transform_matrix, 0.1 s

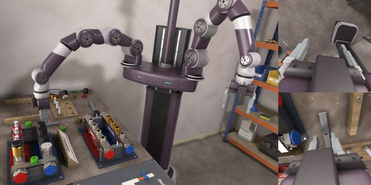R 507 -451 45, 0 0 -100, -64 -77 -1, 38. L 242 416 227, 0 0 -100, 0 -100 0, 94. Base. Camera 1235 276 600, -88 -30 -36, -35 93 10
right matrix: 0.770 -0.638 0.004 0.507 -0.638 -0.770 0.004 -0.451 0.001 -0.006 -1.000 0.045; gripper: 0.038
left matrix: 1.000 0.000 0.000 0.242 0.000 -1.000 -0.002 0.416 0.000 0.002 -1.000 0.227; gripper: 0.094
base: 0.000 0.000 0.000

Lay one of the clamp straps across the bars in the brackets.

right matrix: 0.770 -0.638 0.005 0.503 -0.638 -0.770 0.004 -0.454 0.001 -0.006 -1.000 0.028
left matrix: 1.000 0.000 0.000 0.242 0.000 -1.000 -0.003 0.416 0.000 0.003 -1.000 0.227
